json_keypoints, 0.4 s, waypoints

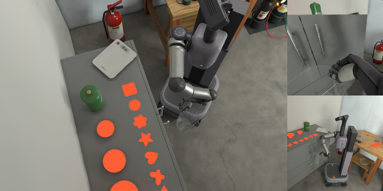R 353 28 664, 83 -12 -55, -15 -99 1, 0, tips 14 33 104, 18 43 105, 5 43 105, -11 38 102. Camera 907 68 2238, -32 -18 -93, -46 89 -1
{"arm": {"points": [253.8, 42.7, 729.9, 354.6, 37.6, 664.1, 351.7, 17.8, 664.3], "thumb": [13.5, 33.4, 104.3], "index": [17.9, 42.9, 105.3], "middle": [4.7, 42.6, 104.9], "ring": [-11.1, 38.2, 102.1]}}

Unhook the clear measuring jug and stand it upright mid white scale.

{"arm": {"points": [253.3, 42.6, 750.6, 354.2, 37.6, 685.1, 351.3, 17.8, 685.2], "thumb": [17.9, 60.4, 90.2], "index": [16.6, 28.3, 97.8], "middle": [4.4, 35.1, 100.9], "ring": [-9.4, 33.7, 99.6]}}
